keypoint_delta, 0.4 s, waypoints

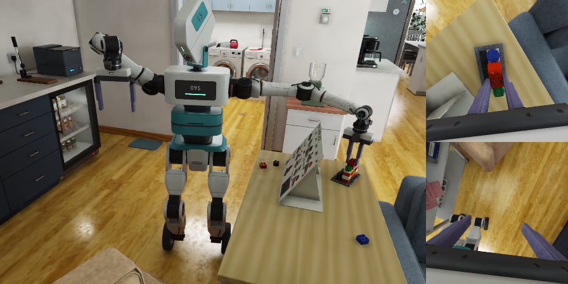R -393 418 1248, 0 100 0, -100 0 6, 128. L 716 706 1361, 0 100 0, 74 0 -67, 31. Base. Camera 812, 1 41 91, 100 -3 0

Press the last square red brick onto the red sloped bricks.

R500500500 L500500499512500491488500512 B500500500
